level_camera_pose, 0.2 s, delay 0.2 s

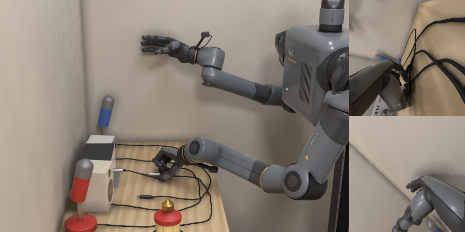R -81 343 1755, -92 -3 -39, -38 -16 91, 96, tips 17 -13 122, 29 106 124, 6 107 125, -18 107 121. L -51 731 1531, -62 78 2, 27 23 -93, 6, tips 14 -30 107, 25 -63 109, 6 -44 75, -13 -40 67. Camera 735, 0 32 95, 100 0 0
R480586689408497461462484591096t500500500i500500500m500500500r500500500 L487683633438578502527523407006t500500500i500500500m500500500r500500500

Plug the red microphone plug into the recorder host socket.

L488683633438579501528523407000t503495500i499508500
